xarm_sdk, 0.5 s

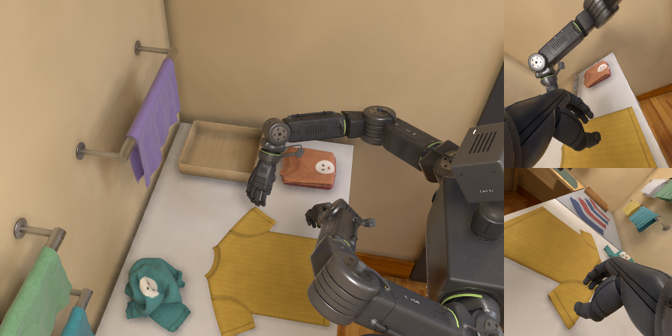R 544 -253 904, 0 0 -100, 24 97 0, 31, tips 13 18 104, 18 61 105, 3 61 105, -10 62 102, -23 63 91. L 365 -107 996, 0 1 -100, -40 92 1, 24, tips 13 -21 104, 18 -57 105, 3 -57 105, -10 -58 102, -23 -60 91. Base. Camera 395 707 2121, 13 -65 -75, -98 -19 0
right.set_servo_cartesian([544.2, -253.0, 903.8, -180.0, -0.3, 166.4])
right.set_gripper_position(327)
right.move_thumb(12.8, 17.7, 103.9)
right.move_index(17.6, 61.2, 105.2)
right.move_middle(3.4, 61.3, 105.3)
right.move_ring(-10.4, 61.8, 102.3)
right.move_little(-23.2, 63.1, 91.5)
left.set_servo_cartesian([364.9, -106.8, 995.6, 179.7, 0.1, -156.4])
left.set_gripper_position(248)
left.move_thumb(12.7, -21.1, 104.3)
left.move_index(17.6, -57.3, 104.9)
left.move_middle(3.4, -57.3, 105.3)
left.move_ring(-10.4, -58.0, 102.2)
left.move_little(-23.1, -60.0, 91.5)
base.move(0.0, 0.0, 0.0)

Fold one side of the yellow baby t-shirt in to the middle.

right.set_servo_cartesian([557.8, -253.7, 870.8, -180.2, -0.2, 172.7])
right.move_thumb(12.9, 17.4, 103.9)
right.move_index(17.6, 61.4, 105.2)
right.move_middle(3.4, 61.4, 104.9)
right.move_ring(-10.4, 61.7, 102.3)
right.move_little(-23.1, 62.9, 91.5)
left.set_servo_cartesian([342.4, -163.0, 924.9, 179.7, 0.3, -170.4])
left.move_thumb(12.8, -20.9, 105.1)
left.move_middle(3.4, -57.7, 105.4)
left.move_little(-22.8, -60.1, 91.6)
